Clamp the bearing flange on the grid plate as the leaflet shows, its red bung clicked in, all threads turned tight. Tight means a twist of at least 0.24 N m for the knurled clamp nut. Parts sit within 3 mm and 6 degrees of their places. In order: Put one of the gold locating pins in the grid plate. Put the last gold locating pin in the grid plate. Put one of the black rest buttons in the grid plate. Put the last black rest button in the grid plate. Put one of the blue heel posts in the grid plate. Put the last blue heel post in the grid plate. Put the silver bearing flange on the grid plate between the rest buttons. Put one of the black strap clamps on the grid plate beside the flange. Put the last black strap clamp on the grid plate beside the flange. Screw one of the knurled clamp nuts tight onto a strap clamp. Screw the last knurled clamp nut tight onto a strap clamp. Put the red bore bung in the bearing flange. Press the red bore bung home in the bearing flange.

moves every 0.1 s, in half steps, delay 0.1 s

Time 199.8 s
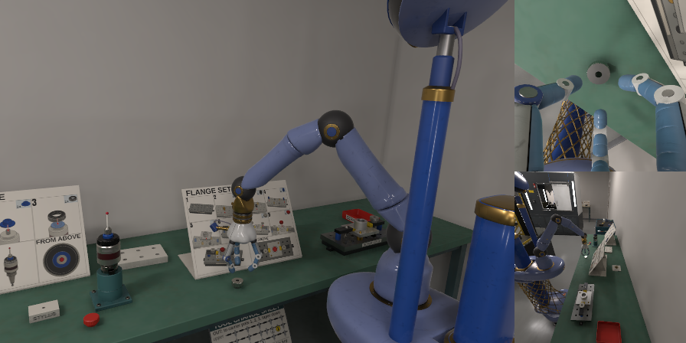C513 R496641524501600500566499575050t500467646i529517647m471517646e554527500

hold
hold
R496516502
R493532503
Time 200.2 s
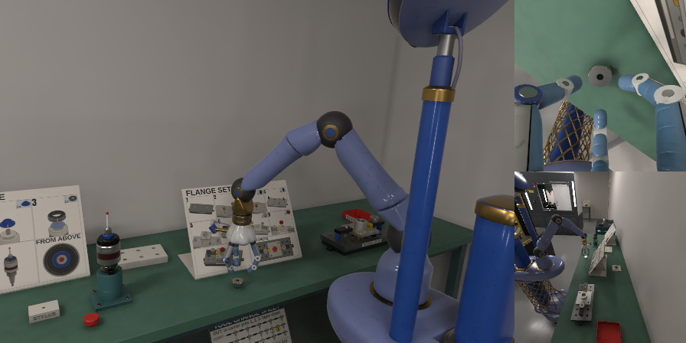C513 R496642524500600500566500575050t500467646i529517647m471517646e553528500

R493538503
R497538501
R500534500
R503524499
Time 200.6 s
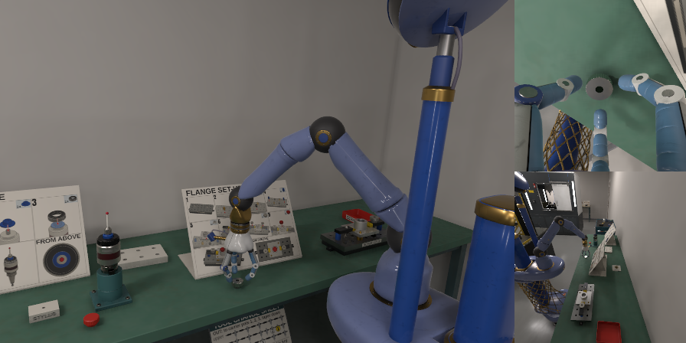C513 R495650525500600500566500575050t500467646i529517647m471517646e549532502

R503512499
R500502500
hold
R500500500
Rt500502500i497498499m502499500
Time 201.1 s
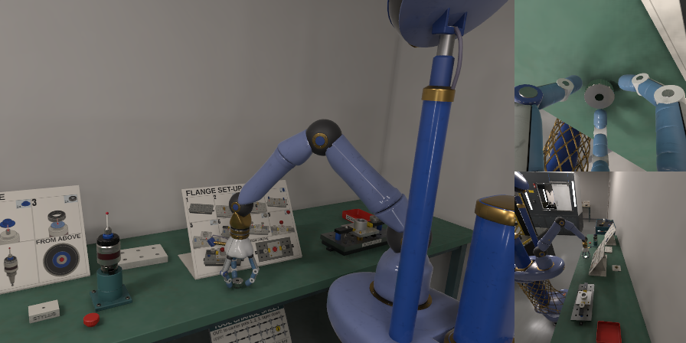C513 R495653525500600500566500575050t500467646i529517647m471517646e548533502

Rt500504500i495497499m504498500
Ri495497500
Rt500504500i496498500m503498500
Rt500504500i496498500m503498500
Rt500504500i496498500m503498500
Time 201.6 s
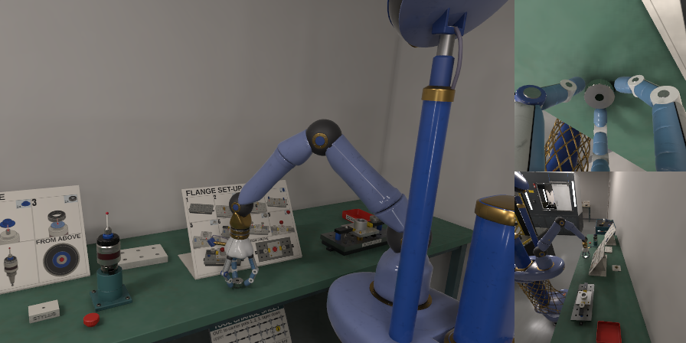C513 R495653525500600500566500575040t500472646i523513646m475515646e548533502

Rt500504500i496498500m503498500
Rt500504500i496498500m503498500
Rt500499500i496497500m503498500
Rt500501500i499499500m500499500
Rt500512495i485491492m514491493
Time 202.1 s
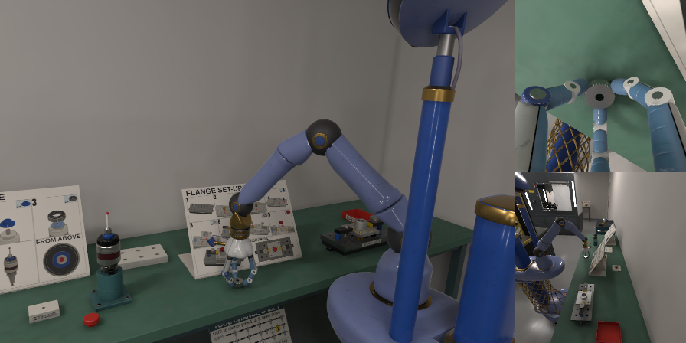C513 R495653525500600500566500575033t500475647i520511647m478513647e548533502

Rt500524488i472484481m528484483
R500498500t500531482i464479471m536480473
R500484500500496500500i466479473
R503472502502488501500
